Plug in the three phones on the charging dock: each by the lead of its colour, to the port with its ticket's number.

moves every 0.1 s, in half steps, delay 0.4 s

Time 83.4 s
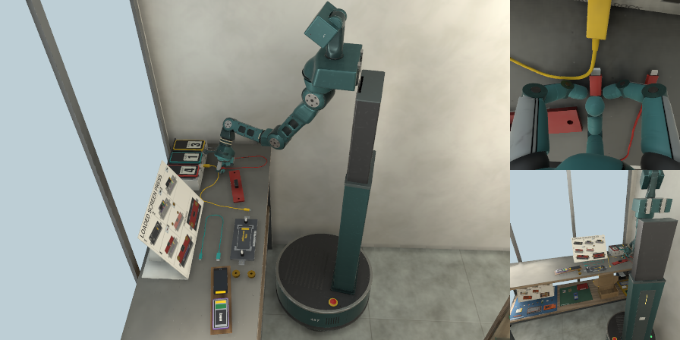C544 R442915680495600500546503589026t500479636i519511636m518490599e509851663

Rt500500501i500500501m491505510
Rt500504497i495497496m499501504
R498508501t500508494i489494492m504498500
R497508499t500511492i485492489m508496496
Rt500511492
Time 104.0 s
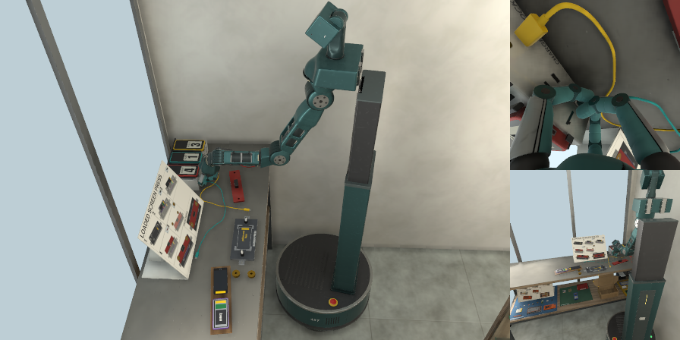C544 R421910654477597502547513413016t500489635i483490620m484509636e508853639

hold
hold
R472486501t500511491m518490486
R477488501499500503500t500504497m507496496
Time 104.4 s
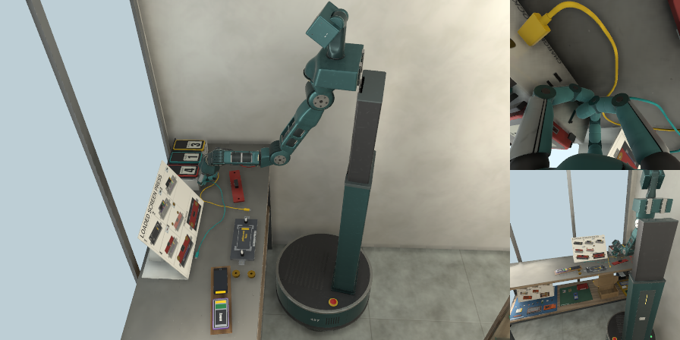C544 R421910654476597502546513412016t500489635i483490621m484509636e508853639

R483492500t500499500m501500500
R489494500t500499500i501501500m499500500
R496498500500498500500t500498500i502501501m499500500
R499500498t500498500i503502501m499501500
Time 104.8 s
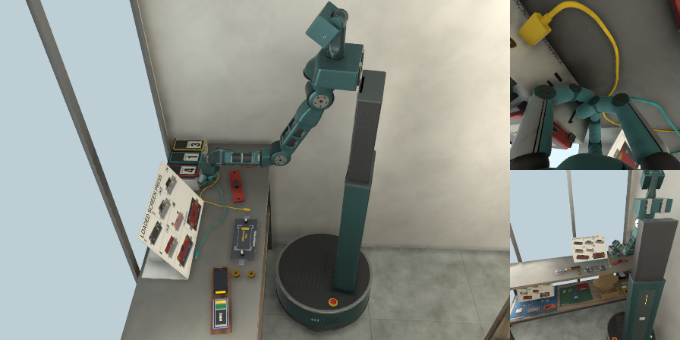C544 R421910654475597502546514412016t500489635i483490621m484509636e508854639

R502500499t500494500i509505505m496502500
R502500499t500490501i521512511m494504500
R504498498t500490501i522513511
R504496500t500492501i527516512m499501500
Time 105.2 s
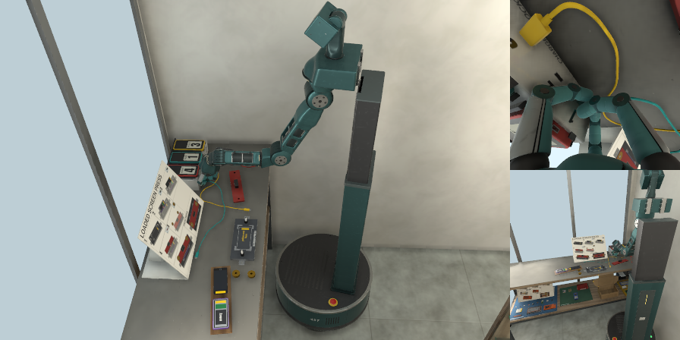C544 R421910654475597502546514412018t500487636i484491621m482510637e509854639

R507488501t500495500i525514509m502499500
R511476506t500502500i520512506m504498500
R519464520499496498500t500505500i510506503m504497500
R523460540500490496500i499499500m504497500
